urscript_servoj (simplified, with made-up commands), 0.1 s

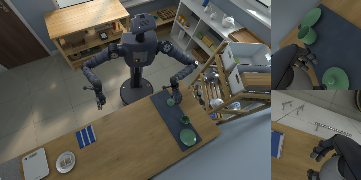R joints -1 61 7 127 -128 83 29, 495 -395 150, 94 0 -33, -33 0 -94, 24, tips 15 27 124, 24 66 125, 6 66 126, -10 40 66, -22 39 59. L joints 34 59 -44 130 30 -91 68, 471 278 84, 1 4 -100, -96 -28 -2, 48, tips 15 -17 124, 21 -80 125, 4 -80 125, -12 -78 122, -27 -80 109. Torso joints 716. Base. Camera 887 -145 1201, -45 6 -89, 12 99 1
right: servoj([-0.0162, 1.0560, 0.1258, 2.2224, -2.2354, 1.4404, 0.5069])
right: rq_move(191)
right: set_thumb([0.015, 0.027, 0.124])
right: set_index([0.024, 0.066, 0.125])
right: set_middle([0.006, 0.066, 0.126])
right: set_ring([-0.010, 0.040, 0.066])
right: set_little([-0.022, 0.039, 0.059])
left: servoj([0.5899, 1.0316, -0.7677, 2.2640, 0.5155, -1.5812, 1.1941])
left: rq_move(127)
left: set_thumb([0.015, -0.017, 0.124])
left: set_index([0.021, -0.080, 0.125])
left: set_middle([0.004, -0.080, 0.125])
left: set_ring([-0.012, -0.078, 0.122])
left: set_little([-0.027, -0.080, 0.109])
set_torso([0.716])
set_base([0.000, 0.000, 0.0000])

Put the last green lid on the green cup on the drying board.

right: servoj([-0.0171, 1.0559, 0.1263, 2.2234, -2.2360, 1.4405, 0.5074])
right: set_thumb([0.015, 0.028, 0.124])
right: set_middle([0.006, 0.067, 0.126])
right: set_little([-0.021, 0.039, 0.059])
left: servoj([0.5666, 1.0336, -0.7663, 2.2699, 0.5334, -1.5523, 1.2241])
left: rq_move(148)
left: set_thumb([0.015, -0.020, 0.124])
left: set_index([0.021, -0.075, 0.125])
left: set_middle([0.004, -0.075, 0.125])
left: set_ring([-0.012, -0.075, 0.122])
left: set_little([-0.027, -0.078, 0.109])
